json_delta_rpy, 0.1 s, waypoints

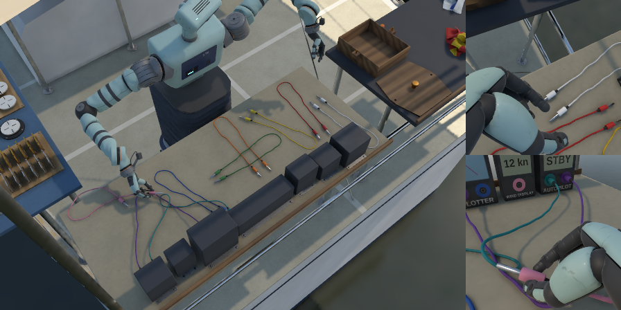R 458 -491 39, 47 53 -71, 72 -69 -3, 4, tips 13 27 104, 13 50 105, 5 37 56. L 438 416 221, 56 -66 -50, -18 -68 71, 18, tips 13 -18 104, 13 -61 105, 5 -36 62. Base. Camera 1362 -689 1628, -45 30 -84, 60 80 -3

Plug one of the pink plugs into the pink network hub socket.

{"right": {"position": {"x": 12.4, "y": 19.8, "z": 24.6}, "rotation": {"roll": 4.5, "pitch": 4.9, "yaw": -4.8}, "grip": 0.00, "thumb": {"thumb_x": 0.1, "thumb_y": 3.5, "thumb_z": -0.9}, "index": {"index_x": 0.2, "index_y": -3.3, "index_z": -1.0}, "middle": {"middle_x": -0.1, "middle_y": 0.0, "middle_z": -0.2}}, "left": {"position": {"x": 0.1, "y": 0.7, "z": -0.3}, "rotation": {"roll": -0.2, "pitch": -0.1, "yaw": 0.1}, "grip": 0.23, "thumb": {"thumb_x": 0.0, "thumb_y": -0.1, "thumb_z": 0.0}, "index": {"index_x": -0.1, "index_y": -0.8, "index_z": -0.1}, "middle": {"middle_x": 0.0, "middle_y": -0.1, "middle_z": 0.2}}, "base": {"forward": -0.2, "left": 0.6, "turn_left": 0.0}}
